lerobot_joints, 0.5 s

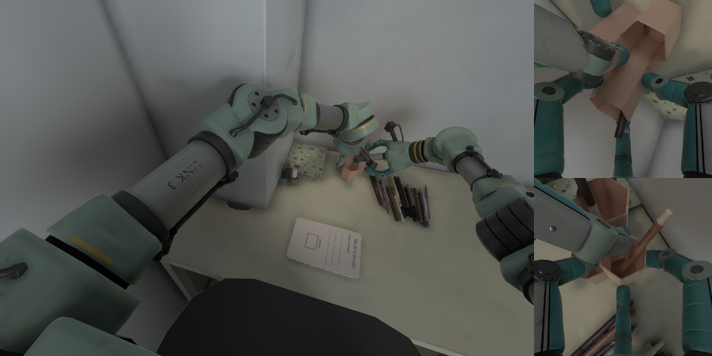R joints 72 15 -67 27 131 -68 67, 746 -105 65, 34 69 -65, 64 -67 -38, 49, tips 0 -33 146, 28 17 146, -27 16 146. L joints 93 -7 -124 45 -110 51 -141, 747 -45 92, 60 -6 -80, -77 23 -60, 49, tips 0 32 146, 29 -16 146, -29 -16 146. Torso joints 304. Head 17 46. Camera 105 23 580, 66 21 -72, 30 -96 0
{"right_j1.pos": 72.1, "right_j2.pos": 15.3, "right_j3.pos": -66.8, "right_j4.pos": 27.2, "right_j5.pos": 131.3, "right_j6.pos": -68.0, "right_j7.pos": 67.2, "right_grip.pos": 34, "right_thumb_x.pos": 0.0, "right_thumb_y.pos": -32.8, "right_thumb_z.pos": 146.2, "right_index_x.pos": 28.1, "right_index_y.pos": 17.2, "right_index_z.pos": 145.9, "right_middle_x.pos": -26.9, "right_middle_y.pos": 15.9, "right_middle_z.pos": 145.5, "left_j1.pos": 93.2, "left_j2.pos": -7.4, "left_j3.pos": -123.9, "left_j4.pos": 45.4, "left_j5.pos": -110.2, "left_j6.pos": 51.5, "left_j7.pos": -141.4, "left_grip.pos": 35, "left_thumb_x.pos": 0.0, "left_thumb_y.pos": 31.6, "left_thumb_z.pos": 145.7, "left_index_x.pos": 29.2, "left_index_y.pos": -16.4, "left_index_z.pos": 146.1, "left_middle_x.pos": -28.5, "left_middle_y.pos": -16.0, "left_middle_z.pos": 146.0, "t1.pos": 303.7, "pan.pos": 17.2, "tilt.pos": 45.8}

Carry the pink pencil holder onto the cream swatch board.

{"right_j1.pos": 71.4, "right_j2.pos": 23.9, "right_j3.pos": -68.1, "right_j4.pos": 45.0, "right_j5.pos": 130.5, "right_j6.pos": -68.8, "right_j7.pos": 74.7, "right_grip.pos": 23, "right_thumb_x.pos": 0.0, "right_thumb_y.pos": -25.6, "right_thumb_z.pos": 144.2, "right_index_x.pos": 20.2, "right_index_y.pos": 9.2, "right_index_z.pos": 142.9, "right_middle_x.pos": -21.5, "right_middle_y.pos": 12.1, "right_middle_z.pos": 144.1, "left_j1.pos": 100.1, "left_j2.pos": -6.6, "left_j3.pos": -126.5, "left_j4.pos": 59.1, "left_j5.pos": -115.5, "left_j6.pos": 56.6, "left_j7.pos": -126.1, "left_grip.pos": 24, "left_thumb_x.pos": 0.0, "left_thumb_y.pos": 26.1, "left_thumb_z.pos": 143.7, "left_index_x.pos": 20.2, "left_index_y.pos": -12.2, "left_index_z.pos": 143.3, "left_middle_x.pos": -20.0, "left_middle_y.pos": -11.1, "left_middle_z.pos": 143.1, "t1.pos": 303.8, "pan.pos": 17.2, "tilt.pos": 45.8}
